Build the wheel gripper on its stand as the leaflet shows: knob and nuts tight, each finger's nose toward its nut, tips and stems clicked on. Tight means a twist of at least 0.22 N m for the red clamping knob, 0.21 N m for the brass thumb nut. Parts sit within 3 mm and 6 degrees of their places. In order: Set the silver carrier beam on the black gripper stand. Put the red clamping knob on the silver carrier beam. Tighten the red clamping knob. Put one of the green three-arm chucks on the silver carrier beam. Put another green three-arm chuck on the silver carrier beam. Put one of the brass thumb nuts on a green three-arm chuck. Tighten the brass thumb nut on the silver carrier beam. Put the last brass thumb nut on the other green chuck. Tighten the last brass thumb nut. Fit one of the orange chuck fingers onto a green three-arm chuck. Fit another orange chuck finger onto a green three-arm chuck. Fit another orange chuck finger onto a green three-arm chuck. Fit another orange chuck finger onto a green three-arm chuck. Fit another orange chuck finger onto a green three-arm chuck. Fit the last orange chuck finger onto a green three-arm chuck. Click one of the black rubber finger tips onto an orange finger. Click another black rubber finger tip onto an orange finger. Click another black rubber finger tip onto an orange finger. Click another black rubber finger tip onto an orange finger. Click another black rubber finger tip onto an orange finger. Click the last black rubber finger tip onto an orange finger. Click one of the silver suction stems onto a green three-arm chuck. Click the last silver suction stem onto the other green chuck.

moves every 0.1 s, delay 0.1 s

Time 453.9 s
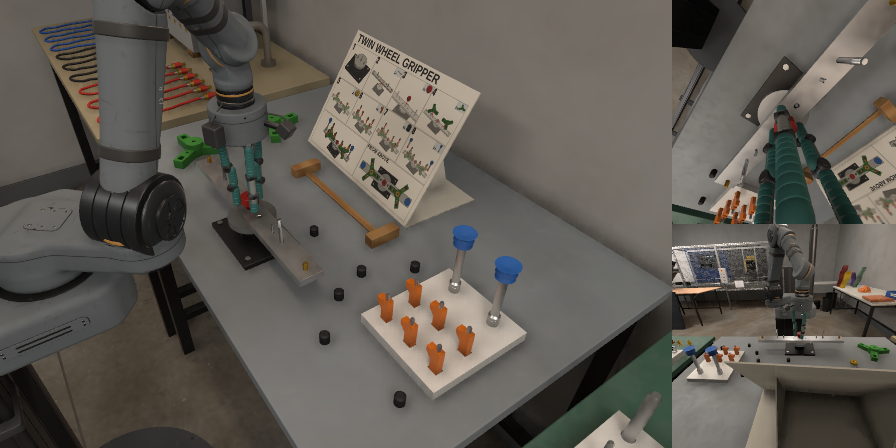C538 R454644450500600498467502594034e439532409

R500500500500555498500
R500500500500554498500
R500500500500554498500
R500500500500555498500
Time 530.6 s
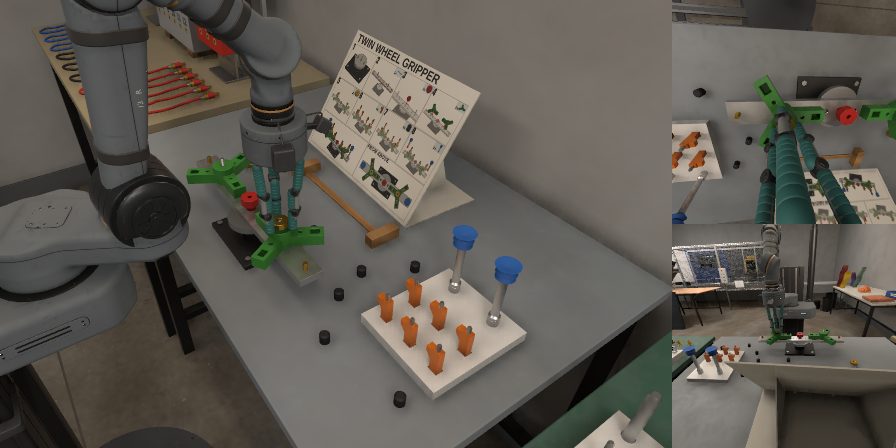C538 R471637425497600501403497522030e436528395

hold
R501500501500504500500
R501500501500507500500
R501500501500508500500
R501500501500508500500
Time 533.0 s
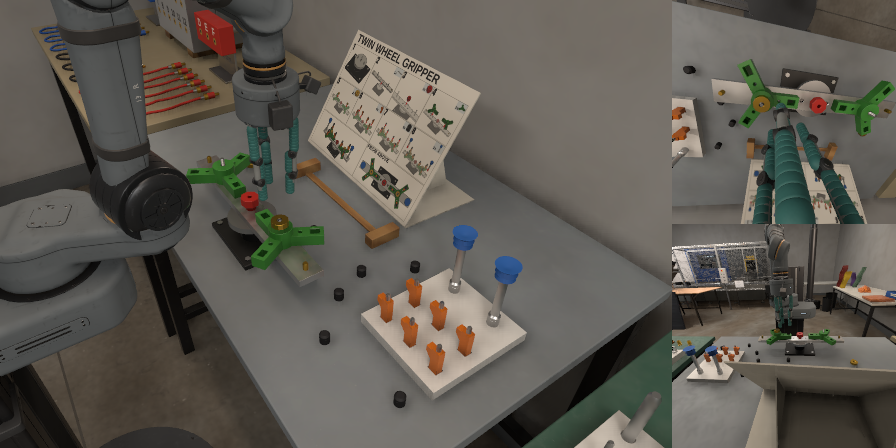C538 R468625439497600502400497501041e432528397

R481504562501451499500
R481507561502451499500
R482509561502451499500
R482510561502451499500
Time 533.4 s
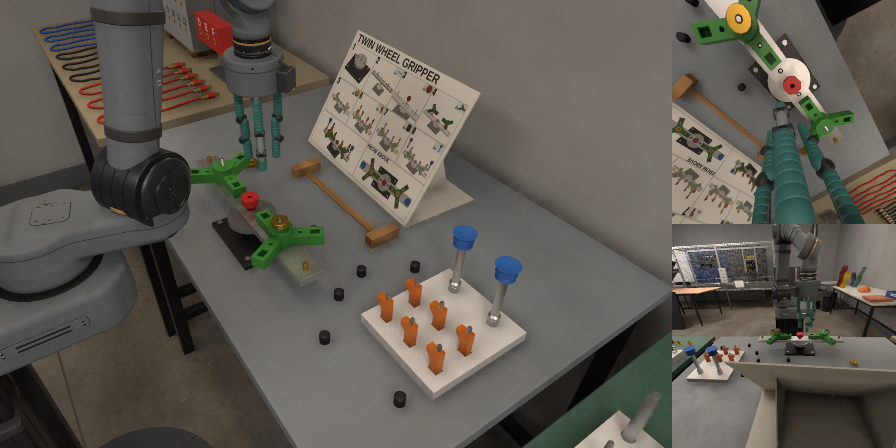C538 R460627465498600500425498433045e436529414

R482511561501451499500
R482512561501451499500
R482516560502451499500
R483521558502451500500
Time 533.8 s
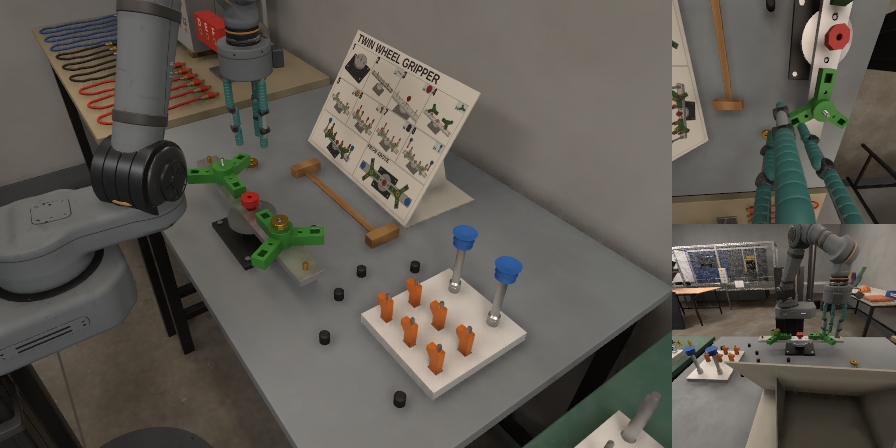C538 R452632492499600499490499400045e437535437

R485529554502451500500
R487537548502452499500
R490541537502459499500
R494540523501471499500
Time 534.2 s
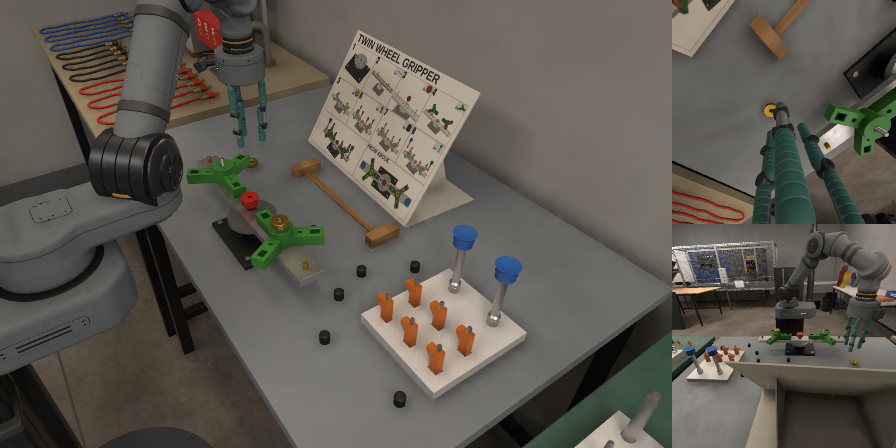C538 R445646514499600499559499419045e435547459

R498534512501483500500e502521514
R500523505502493500500e504515505
R501512501502498500500e502504500
R501504500e501500499
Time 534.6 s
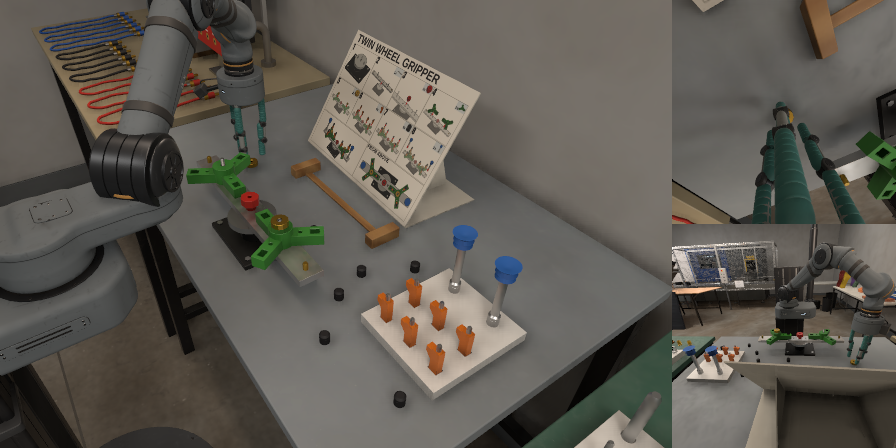C538 R444658518500600499576499434045e434557467

hold
hold
hold
hold
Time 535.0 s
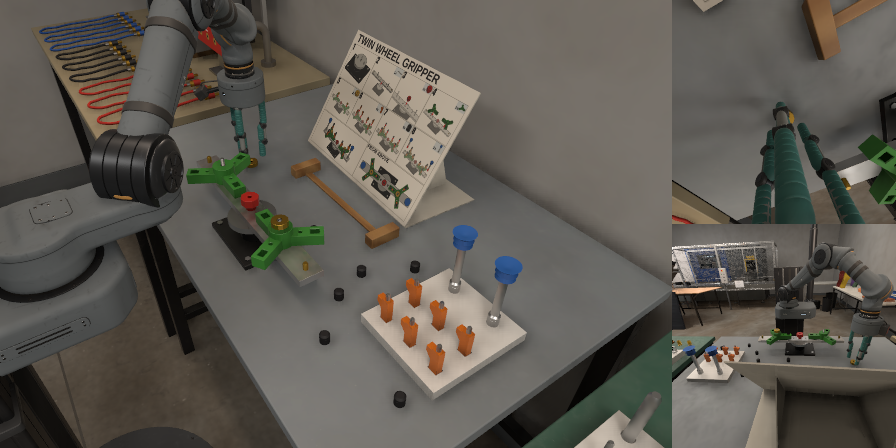C538 R444659518500600500576500435045e435557467

hold
R501506499
R501511498500501500500
R501512499
R501510500500501500473
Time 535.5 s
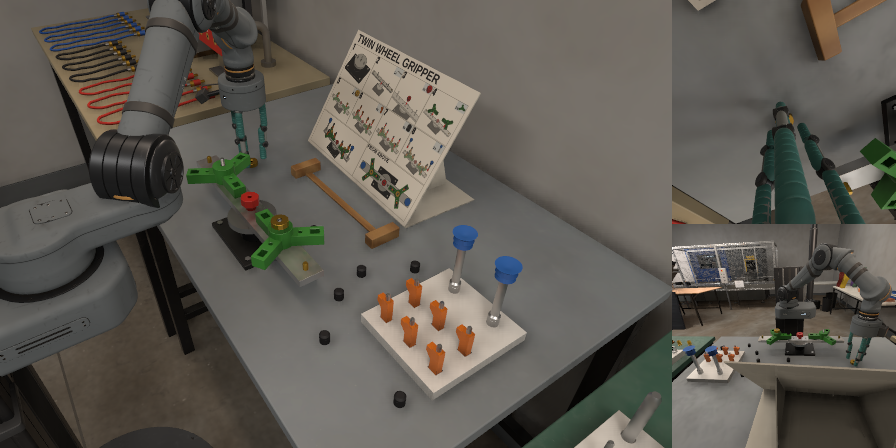C538 R444661518500600500575500434045e435558467

R500506500
hold
hold
hold
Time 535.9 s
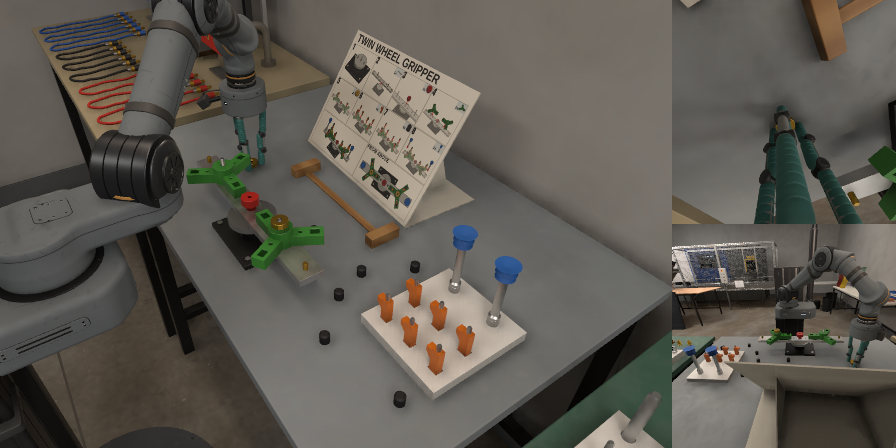C538 R444664518500600500575500433031e435559468

hold
R500498500
R500493500
R500487499500498500500
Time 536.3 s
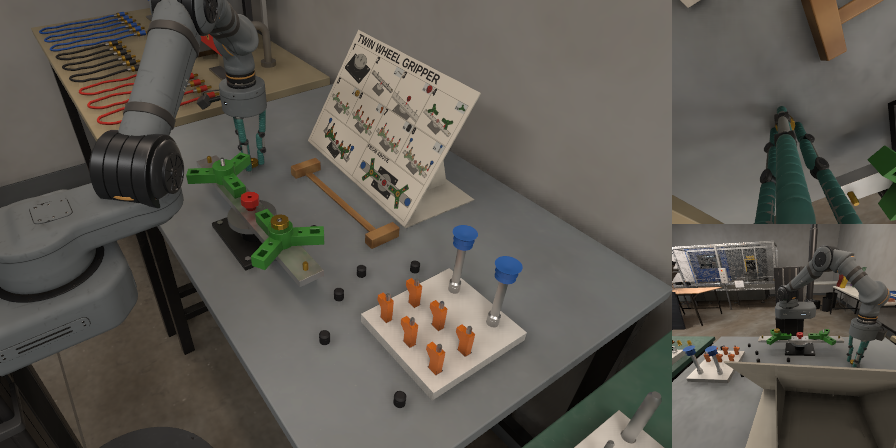C538 R445664518500600500575500433030e435559468

R499475497500490500500
R499464492500481500500
R497455481500470500500
R495452469499462500500
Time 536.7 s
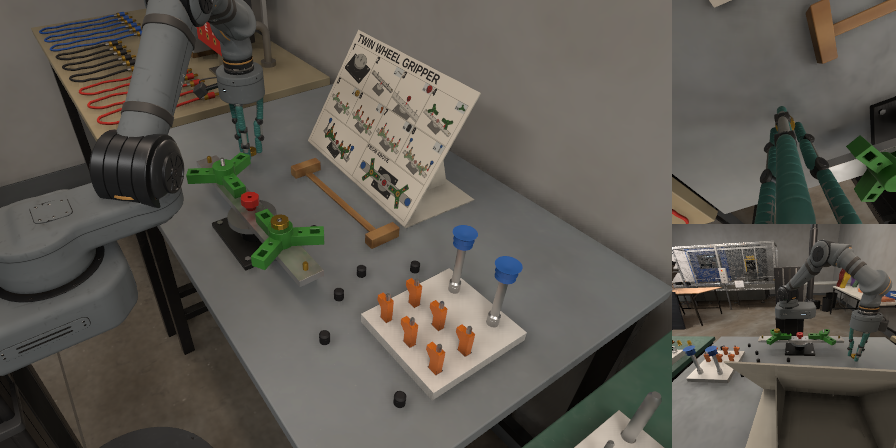C538 R444653516500600501584500445030e435553464

R493456457499458499500
R492464449498456499500
R492472444498457500500
R492479444498460501500
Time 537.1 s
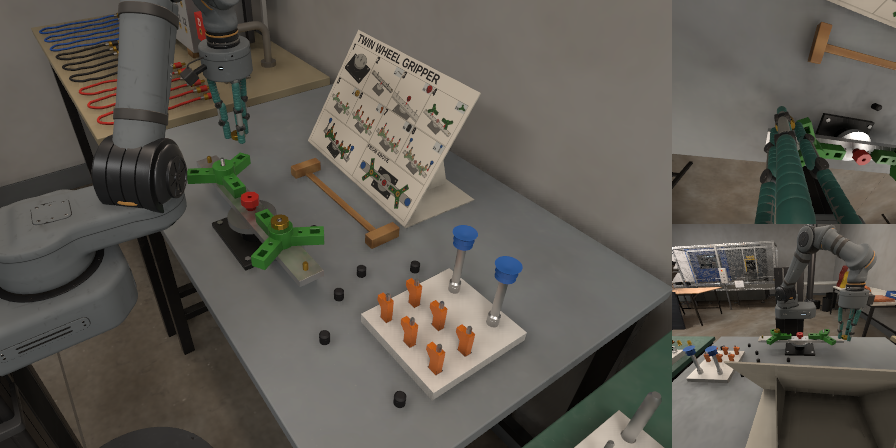C538 R441635499501600502600499504030e432539444

R493488452498467500500
R494495462498476500500
R496503477498487500500
R498508490498495500500
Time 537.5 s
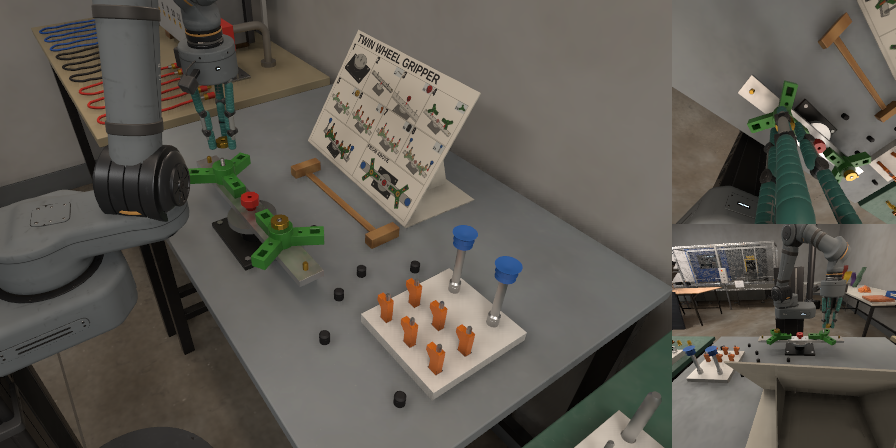C538 R438628478500600502586499551030e431532423

R499506497
R500502499
hold
hold
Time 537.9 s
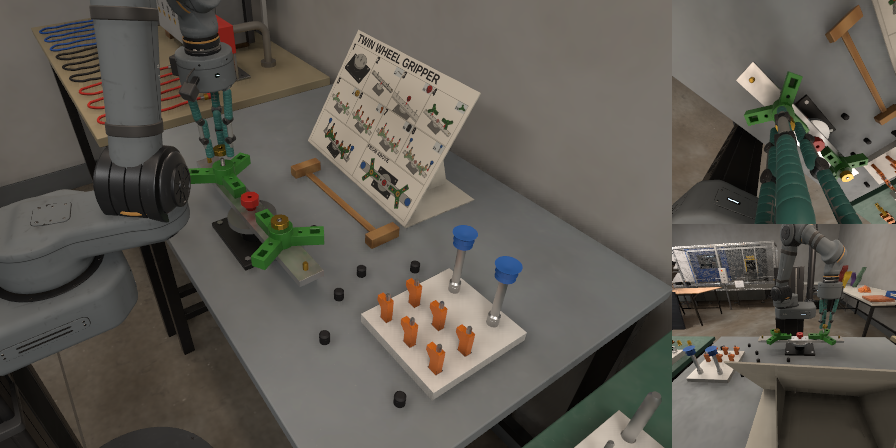C538 R438630476500600500583500555030e431531423

hold
hold
R500501499
R500501499501500501500
R500502499
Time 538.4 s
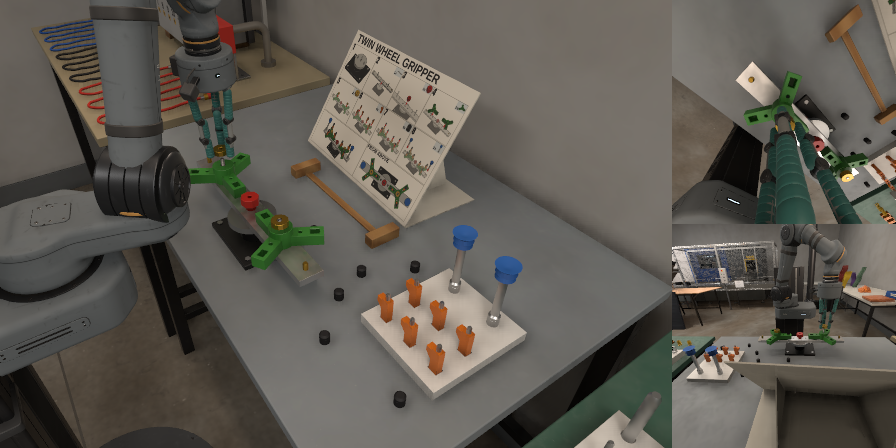C538 R438631476500600500583500555030e431531423

R500504499
R500505500
R500504500
R500504500
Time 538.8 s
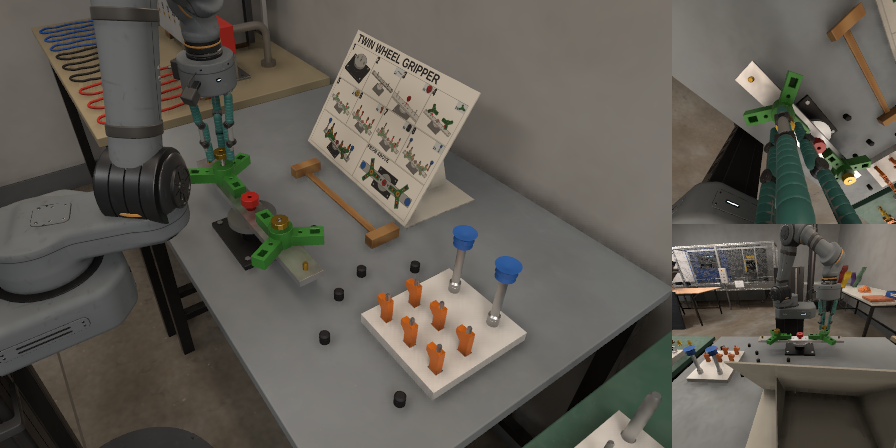C538 R438632475500600501583500555030e432532423

R500504500
R500504500
R500504500
R500504500
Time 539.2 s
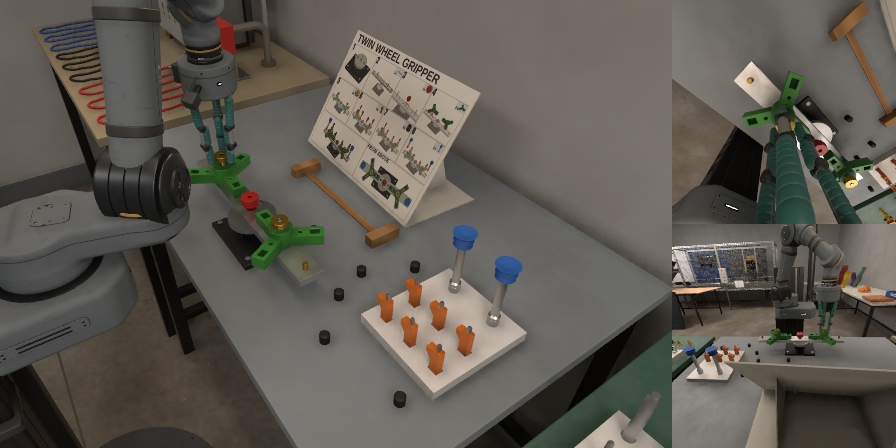C538 R438634475500600501583500555030e432532423

R500503500
hold
hold
R500501499500522500500
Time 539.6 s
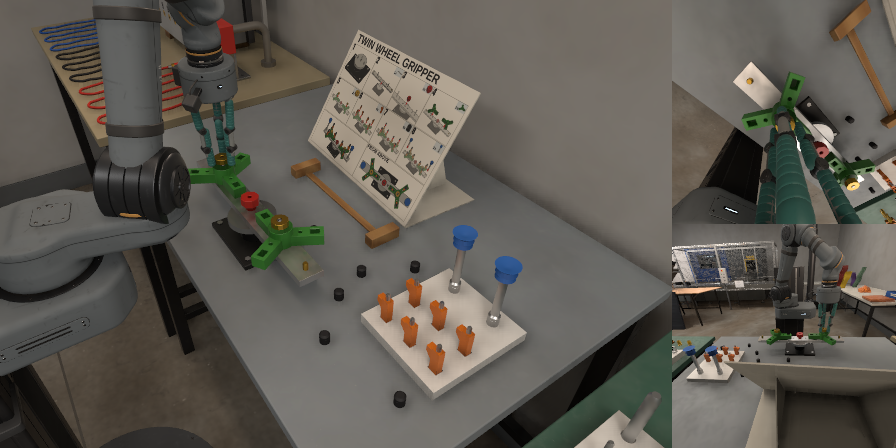C538 R438635475499600501583500555030e432532424

R500501499500544500500
R500501499500551500500
R500501499500551501500
R500501499500552501500
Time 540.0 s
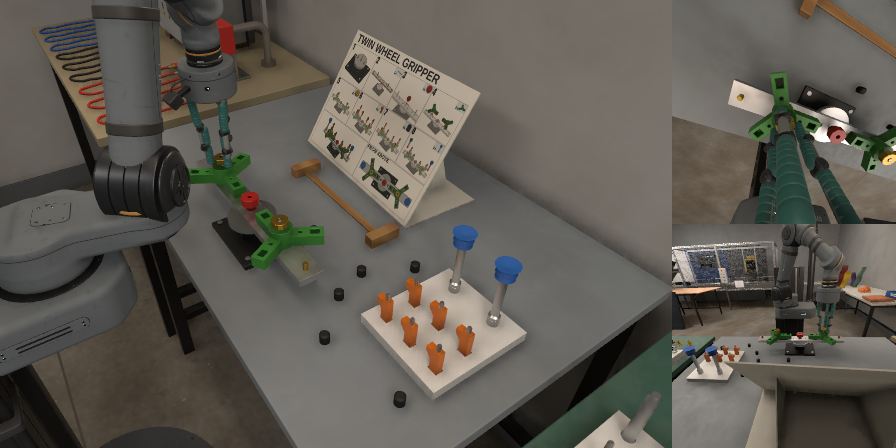C538 R438635475500600501600500507030e431532424

R500501499500553501500
R500501499500552501500
R500501499500552501500
R500501499500552501500e503501500
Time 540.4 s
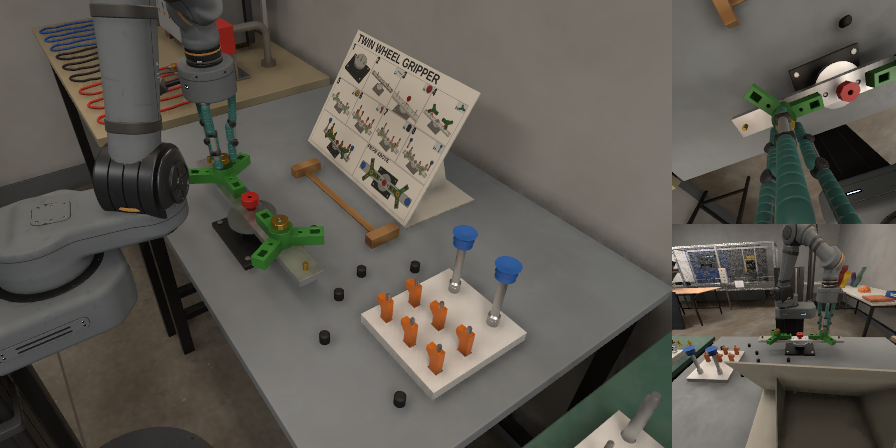C538 R438635475500600500575500434030e431531425

R500501499500552501500
R500501499501552501500
R500501499500552501500
R500501499500551501500
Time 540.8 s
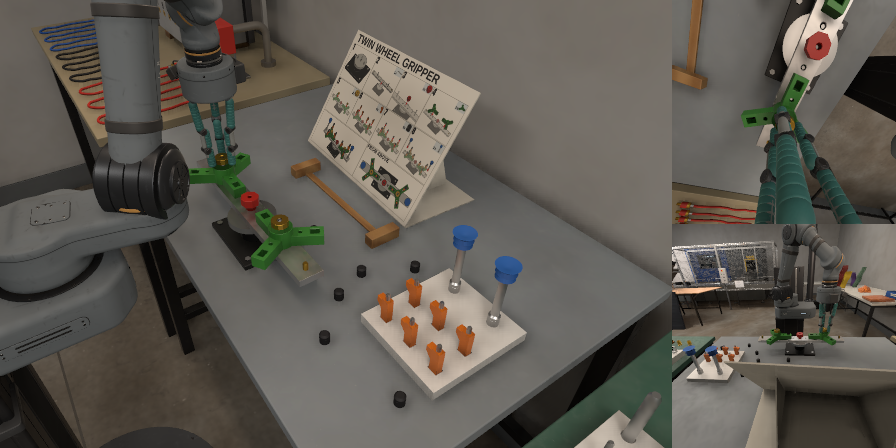C538 R438635475501600500506500400030e431531425

R500501499501552501500
R500501499501552501500
R500501499500552501500
R500501499500552501500
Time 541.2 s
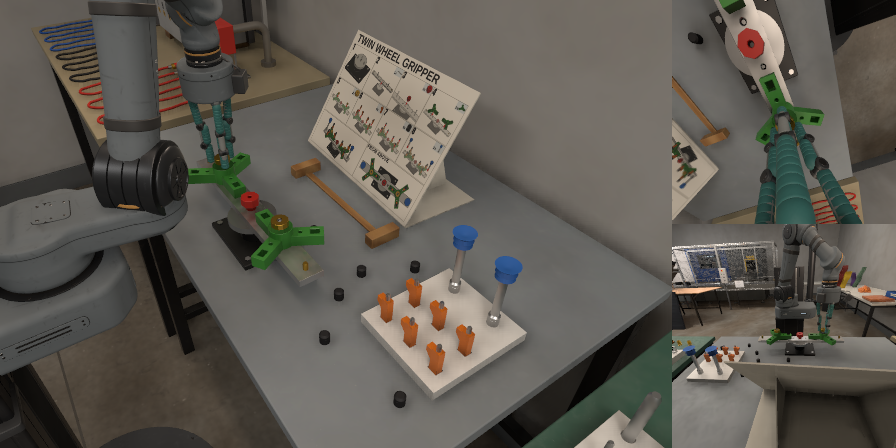C538 R438635475501600501434501425030e430531425

R500501499500551501500
R500501499500551501500
R500501499501548501500
R500501499501531501500
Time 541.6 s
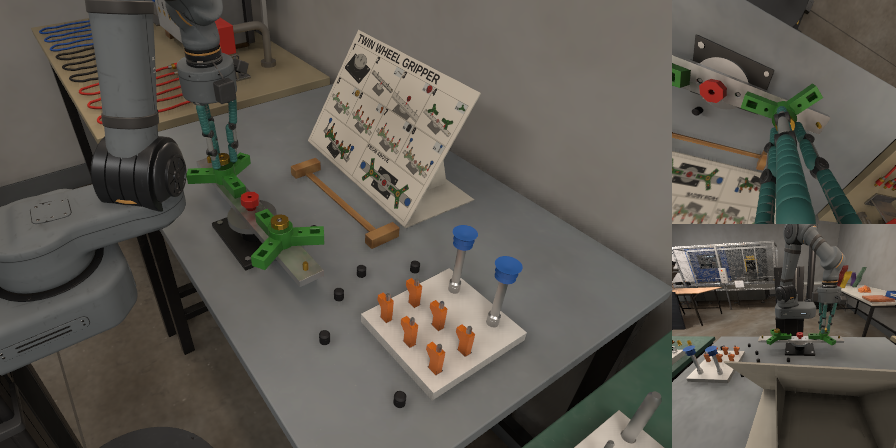C538 R438635475501600500400501493030e429530426

R500501499500512501514
R500501499500501501511
R500501500500494500500
R500500500500475500500
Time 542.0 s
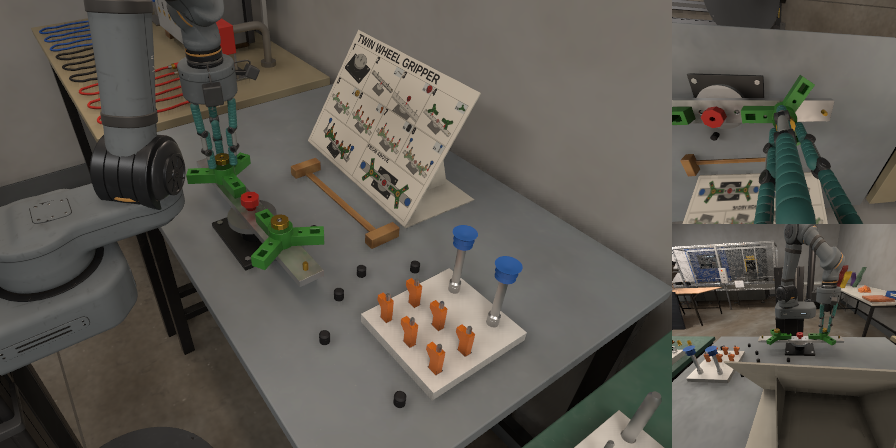C538 R438636475500600500402500521037e429530426

R500500500500456499500
R500500500500447499500
R500499500500445500500
R500500501500446500500
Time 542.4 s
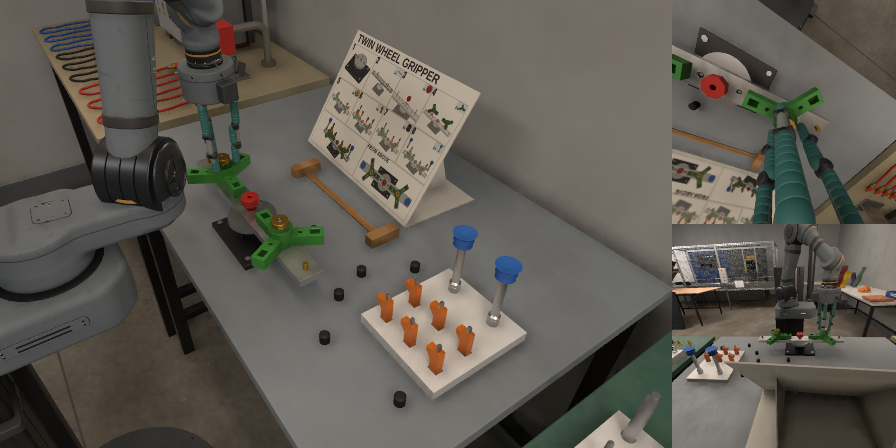C538 R438636475500600500406500465041e429530426

R500500501500446500500
R500500500500445500500
R500500500500445500500
R501500500501446500500
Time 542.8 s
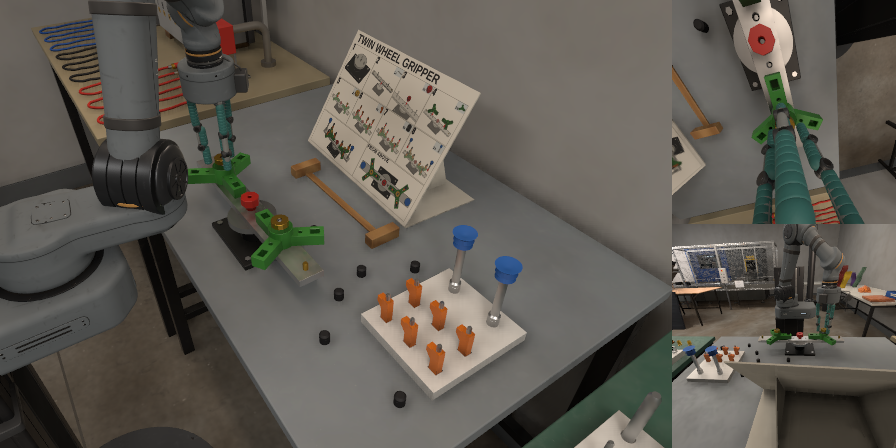C538 R438636475500600500462500407041e430531426

R500500500501446500500
R500500500500445499500
R500500500500445499500
R500500500500445500500
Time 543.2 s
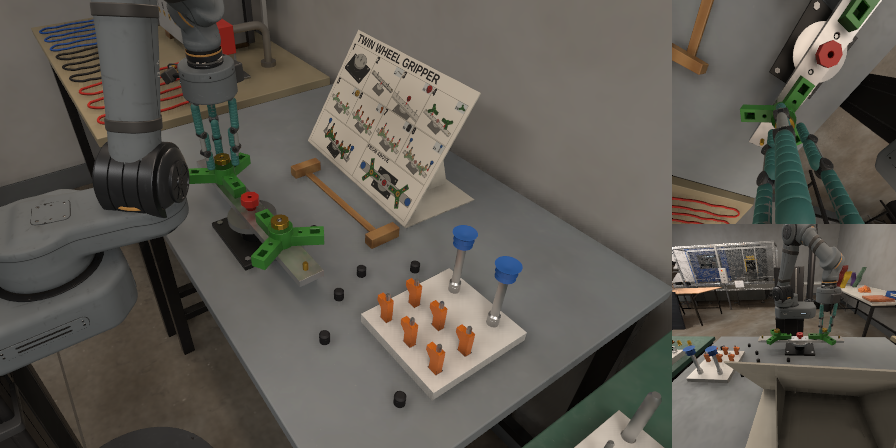C538 R438636475500600501543500410041e431531425

R500500500500446500500
R500500500500446499500
R500500500500446499500
R500500500500446499500
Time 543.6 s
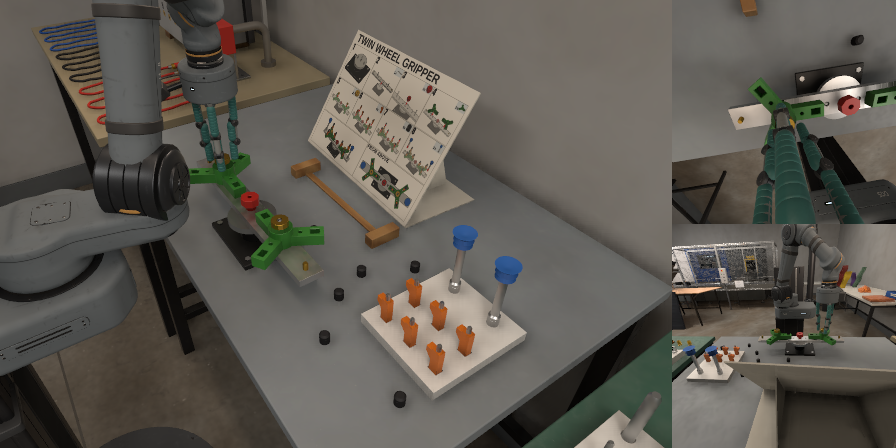C538 R438636475500600501596500471041e431531425

R500500500500445500500
R500500500500445500500
R500500500500446499500
R500500500500446499500
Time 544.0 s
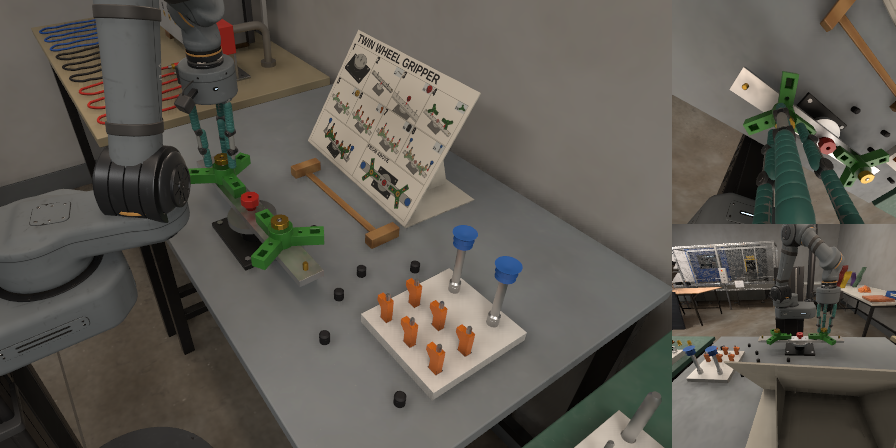C538 R438636475499600501586500551041e432532424

R500500500499445499500
R500500500499445499500
R500500500500446500500
R500500500500446500500
